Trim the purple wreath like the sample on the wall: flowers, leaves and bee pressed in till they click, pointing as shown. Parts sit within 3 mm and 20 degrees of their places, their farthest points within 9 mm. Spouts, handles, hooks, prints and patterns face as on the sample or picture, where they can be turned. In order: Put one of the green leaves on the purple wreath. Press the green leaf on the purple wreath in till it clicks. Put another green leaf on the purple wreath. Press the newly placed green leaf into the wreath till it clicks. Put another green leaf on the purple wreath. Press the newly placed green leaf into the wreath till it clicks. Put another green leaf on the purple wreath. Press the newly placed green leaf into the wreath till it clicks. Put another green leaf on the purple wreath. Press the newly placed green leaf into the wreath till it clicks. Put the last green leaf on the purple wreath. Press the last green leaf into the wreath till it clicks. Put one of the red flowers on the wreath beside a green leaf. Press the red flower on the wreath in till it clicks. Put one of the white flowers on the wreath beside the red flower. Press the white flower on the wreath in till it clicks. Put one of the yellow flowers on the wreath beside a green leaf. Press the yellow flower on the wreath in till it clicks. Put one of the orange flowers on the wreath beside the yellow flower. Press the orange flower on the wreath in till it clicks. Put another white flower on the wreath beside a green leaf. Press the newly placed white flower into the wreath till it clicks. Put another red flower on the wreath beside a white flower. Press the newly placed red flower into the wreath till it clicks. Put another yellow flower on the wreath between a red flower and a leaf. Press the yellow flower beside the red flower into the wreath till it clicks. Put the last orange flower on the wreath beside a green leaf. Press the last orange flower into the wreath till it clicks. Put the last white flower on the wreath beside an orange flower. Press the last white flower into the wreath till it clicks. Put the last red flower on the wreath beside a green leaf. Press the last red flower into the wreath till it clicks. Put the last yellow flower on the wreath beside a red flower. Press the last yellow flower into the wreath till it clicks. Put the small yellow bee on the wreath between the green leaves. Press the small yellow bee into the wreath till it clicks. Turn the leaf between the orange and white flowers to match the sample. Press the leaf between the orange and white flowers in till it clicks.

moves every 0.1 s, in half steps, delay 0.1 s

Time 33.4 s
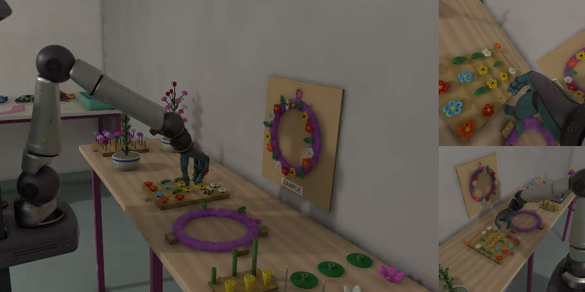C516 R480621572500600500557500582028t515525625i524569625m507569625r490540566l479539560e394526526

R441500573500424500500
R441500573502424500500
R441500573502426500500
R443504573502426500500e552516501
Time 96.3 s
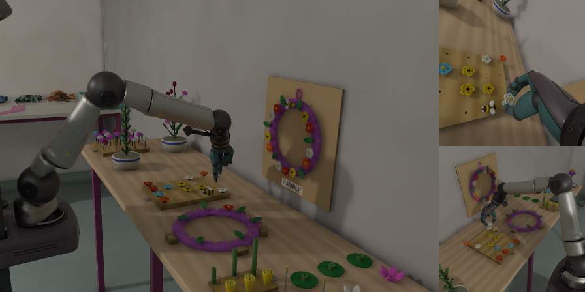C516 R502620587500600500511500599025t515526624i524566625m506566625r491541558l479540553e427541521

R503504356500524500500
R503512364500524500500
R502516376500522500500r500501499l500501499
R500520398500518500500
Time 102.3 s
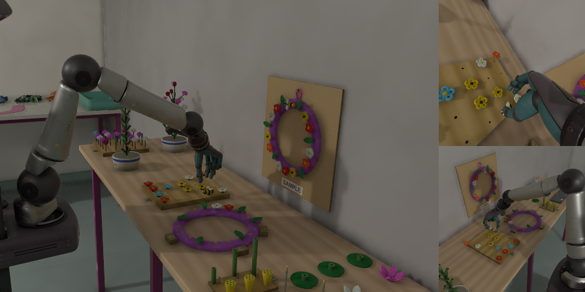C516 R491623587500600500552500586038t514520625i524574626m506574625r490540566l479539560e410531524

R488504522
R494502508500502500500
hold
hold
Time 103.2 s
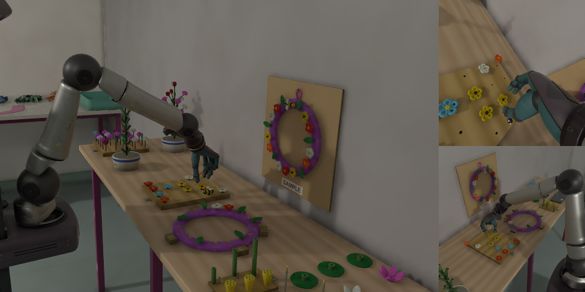C516 R489626592500600500554500584038t514520625i524574626m506574625r490540566l479539560e411531527

R500540502
R498524500t500506500i500494500m500495500
Rt500505500i500494500m500495500
Rt500500499i500497500m500495500
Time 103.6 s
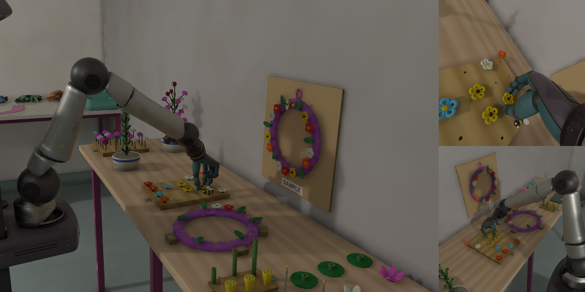C516 R490633592500600500554500584028t515525625i524568626m506569625r490540566l479539560e415533527

Ri500499499m500495500
Rt501508498i499496499m500499499
Rt501515497i499494498m500498498r500500497l500500498
Rt501515497i499494499m500497498
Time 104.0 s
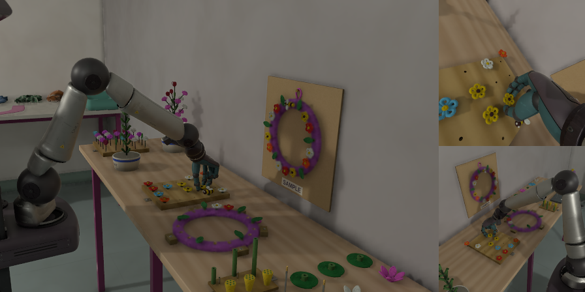C516 R490633592500600500554500584026t515524624i524566625m506566626r490540566l479539560e415534527

R500490500l501500497
R500480500i499493498m500495498r500500497l501501497
R500466500
R498454496r500500497l500500498
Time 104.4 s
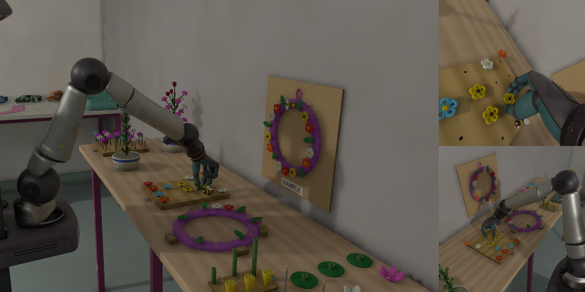C516 R489633592500600500554500584025t515527624i524567626m506567625r490540562l479539556e415533527

R498446486500492500500t502513497r500500497l500500498
R497444470500484500500i498493498m500495498l500500498
R495448448500472500500r500501497l500501498
R491458428500460500500t502514496i498492498m500494498l500501498
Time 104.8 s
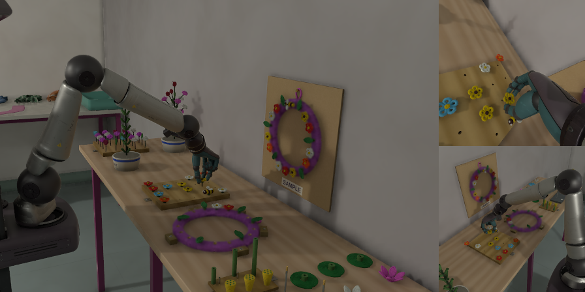C516 R489625591500600500552500586024t515527624i524566625m506567625r491540559l479540554e411532526

R490468408500450500500i499492498r499501498
R488478394500442500500t502516496i499491498r499501499l500501499
R488488386500438500500m500493498l500501499
R488496382502434502500r500502499
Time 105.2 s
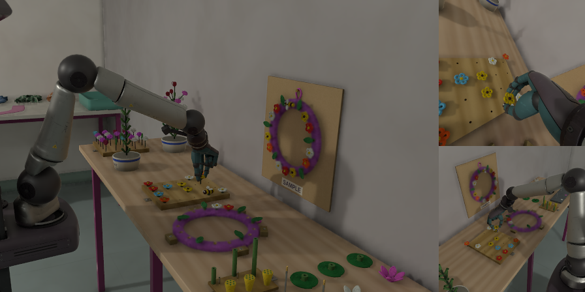C516 R488619578500600499530500595024t515527624i524566625m506567625r490541557l479541552e410531518

R488504382500434502500
R488508382500434502500
R488514390500440500500
R488518400500444500500
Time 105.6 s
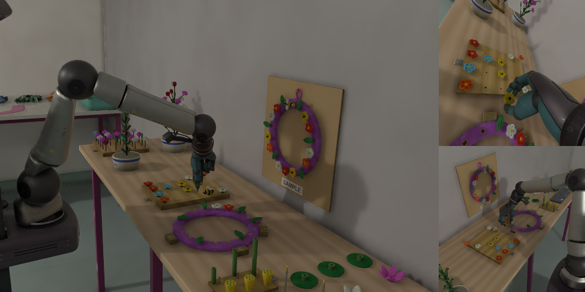C516 R487619560500600500495500600024t515527624i524566626m506566625r490543556l478542551e413535510

R490522418500456502500
R493520436500466502500
R495514460500478502500
hold
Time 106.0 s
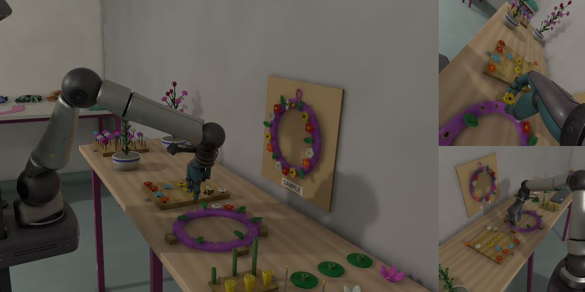C516 R485622546500600500469500595024t515527624i524566626m506566625r490543556l478542551e417539504

hold
hold
hold
R498510500498512498500
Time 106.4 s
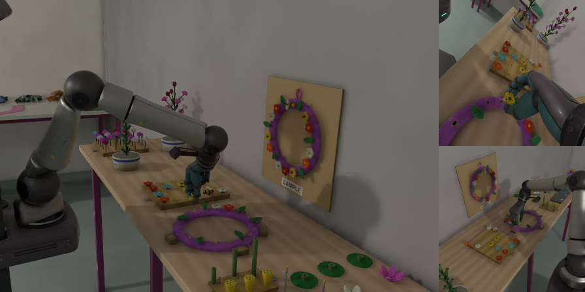C516 R485623544500600500464499593024t515528624i525566626m506566625r490543556l478542551e419540503

R500520500500522498500
R498528500500522500500
R498526500500514500500
R498524500
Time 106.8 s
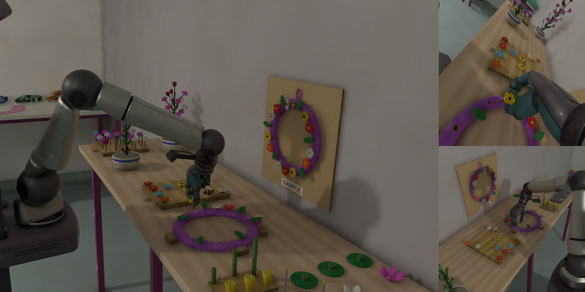C516 R485626543500600500472500596024t515528624i525566626m506566625r490543556l478542551e418539502

R498520500
hold
hold
R498502500
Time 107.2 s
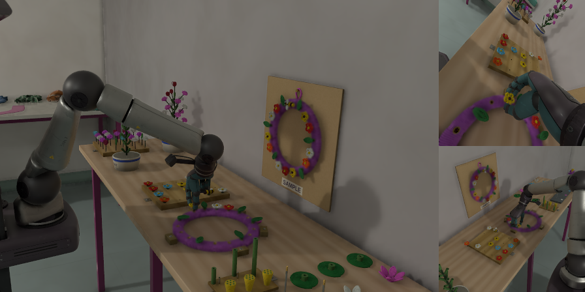C516 R485630544500600500474500597024t515528624i525566626m506566625r490543556l478542551e418540502

hold
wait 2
R498504500
R498510500t501512497i498493498m500495498
R498514500t500504499i499498499m500498499
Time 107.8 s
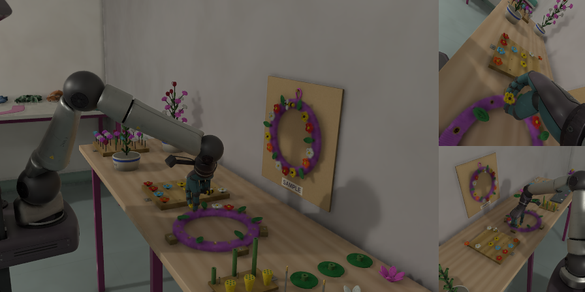C516 R485630544500600500474500597023t515528624i525566626m506566625r490543556l478542551e419540502

R498512500t500499500i500501500m500501500
Rt500497500i500503500m500503500
Rt500495500i500505500m500505500
R498496500t500495500i499506500m500506500r500500503l500499504
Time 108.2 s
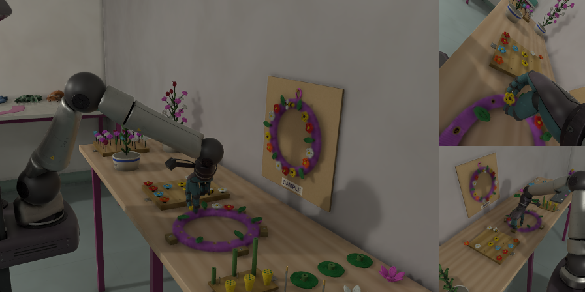C516 R485632544500600500474500597028t515525624i525569626m506569625r490543556l478542551e419540502

R498490500i499504500m500503500r500499504l500499503
R498478500i499501500r500498507l501498506
R498470502r500499504l500499503
R494474518r500501503l500500503
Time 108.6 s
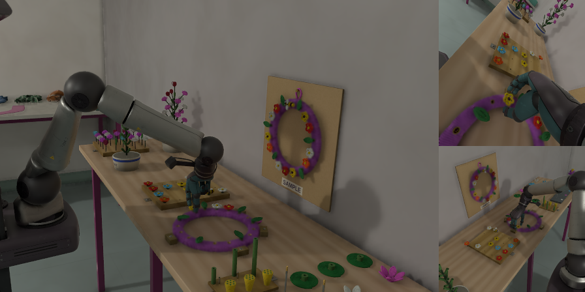C516 R485631544500600500474500597037t515521624i524573626m506573625r490541561l479540556e419540502

R489482534r500500502l500500502
R487494540
R489502534
R492512520r500500502l501500501
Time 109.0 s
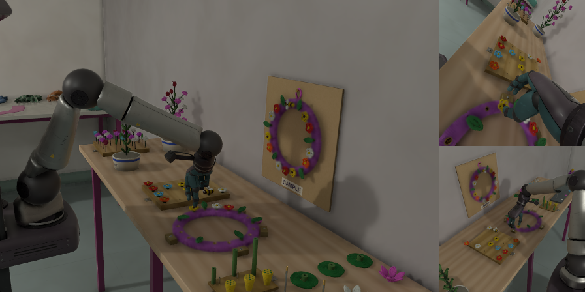C516 R484628548500600500474500597037t515521624i524573626m506573625r490541564l478540558e418539504

R496520510r500500502
R496526504r500499501
R498532500t500501500r500499501
R498532500t500502500
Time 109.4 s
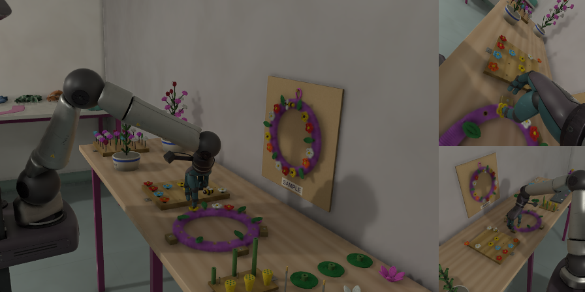C516 R483629550501600499474501597039t515519624i524573626m506573625r490541566l479540559e418539504

Rt500503501
Rt500504501
hold
Rt500504501
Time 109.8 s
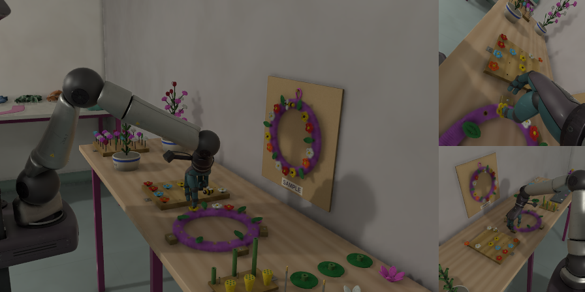C516 R483629550501600497474503597038t515519624i524573626m506573625r490540566l479540559e418538505

Rt500505501
R498528498
R498512498
R498494498t500505500
R498480500
R496466502i500501500m500501501
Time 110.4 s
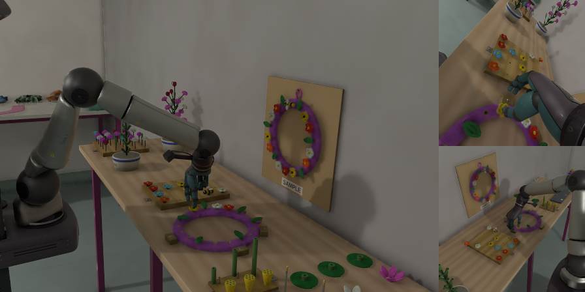C516 R483629550501600497474503597037t514520625i524573626m506573625r490540566l479540559e418538505

R488458504504508500500t501500500
R478460508502516500500t500497500m500501500
R462468515502528500500t500496500
R446476523502536500500
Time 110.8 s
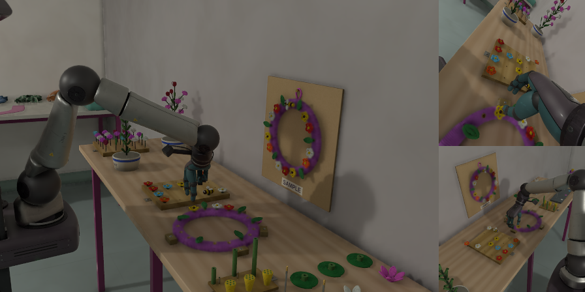C516 R482624551500600499477501597035t515523625i524574626m506574626r490540566l479540559e414536506

R429486529502546500500
R419494532500552500500
R419504532500554500500
R423508531500550500500
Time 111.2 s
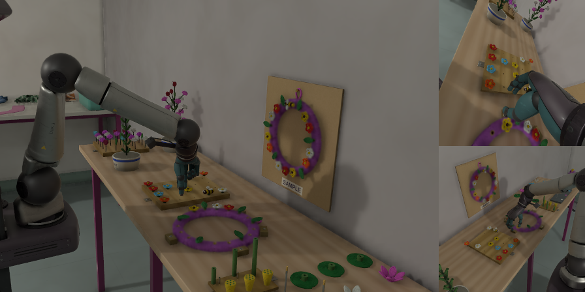C516 R473621555500600500499500600039t515520625i524574626m506574625r490540566l479540559e401529511

R438514523500542500500
R452514517500532500500
R470510509500522500500
R484506504
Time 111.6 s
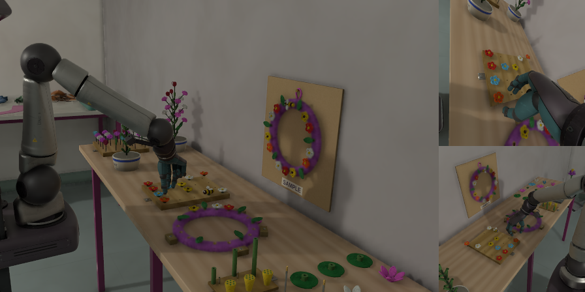C516 R462623559500600500523500597039t515520625i524574626m506574625r490540566l479540559e386525520

hold
hold
hold
R498518506500498500500
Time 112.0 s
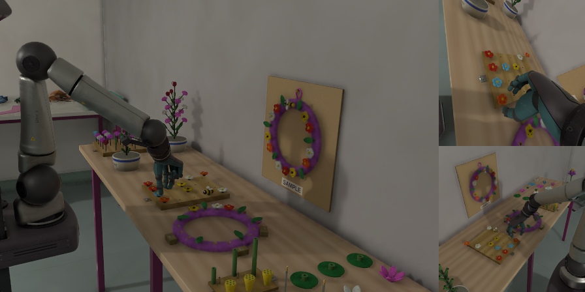C516 R460624560500600500528500596039t515520625i524574626m506574625r490540566l479540559e383524522

R498536510
R498552512500496500500
R500554508t500507500i500494500m500496500
R500542504
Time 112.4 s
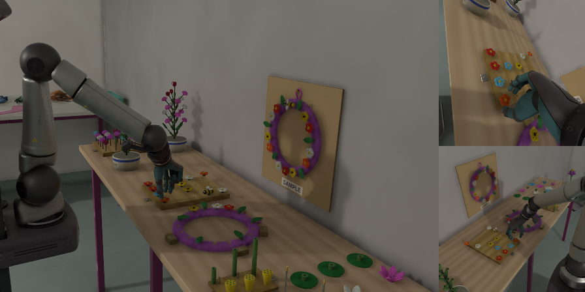C516 R460628561500600500528500596039t515520625i524574626m506574625r490540566l479540559e386525520

Ri500494500m500496501
R500510500t500506500i500494500m500496501
Rt500501500i500499500m500495500
R498502500m500494499
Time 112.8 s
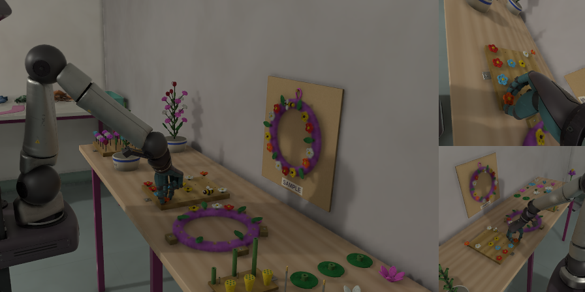C516 R460633562500600500527500596027t515526625i524567626m506568626r490540566l479540559e390526517

Rt500500499m500494499
Rt501506498i500496499m500498499
Rt501514497i499493499m500497499r500500498l500500499
R498492500t501516496i499493498m500496498r500500497l500500497
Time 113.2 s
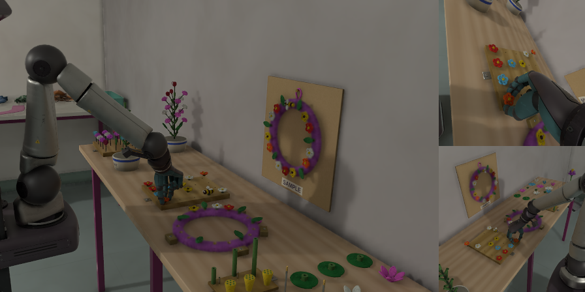C516 R460633562500600500527500596026t515525624i524567626m506565625r490540566l479540559e391526517

R498482500t501515497
R500466500i499493498m500495498r500500497
R500456498500498500500t502514497r500500497l501501498
R508446490500490500500i499492498l501501498
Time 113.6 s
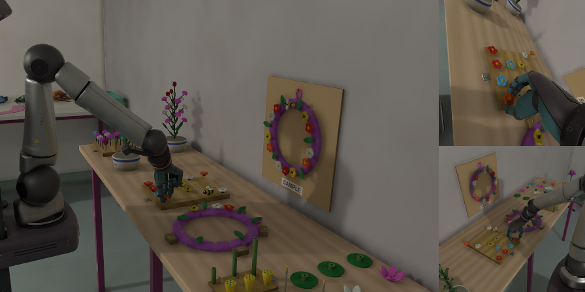C516 R460630562500600500527500596024t514527625i524567625m506565625r491540563l479540556e389525518

R516444482500480500500m500494498r500500497l500501498
R527448467500464500500t502515496l500500498
R537458455500450500500r500500497l500500498
R545470441500436502500l500500498
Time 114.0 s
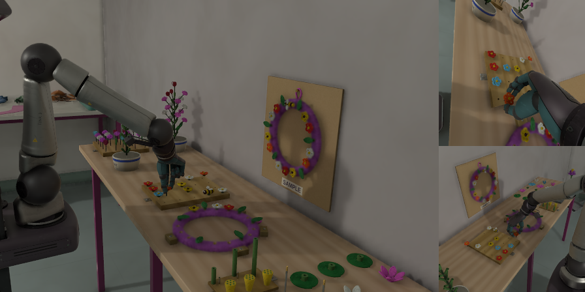C516 R463622559500600500515500599024t514527625i524567626m506565625r491540559l479541554e387525519

R551482433500428502500i499491498r499501498l500501498
R553494427500422502500t502516496
R553506425500420500500t503517495i499490497m500493497l500501499
R547514429500424500500r500501499
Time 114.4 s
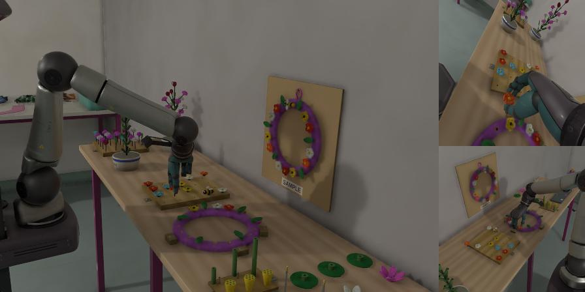C516 R471619549500600500476500597024t514527625i524567626m506566625r490541557l478541551e401529510

R541518435500432500500
R533520447500444500500r500502499
R523520460500456500500
R513516474
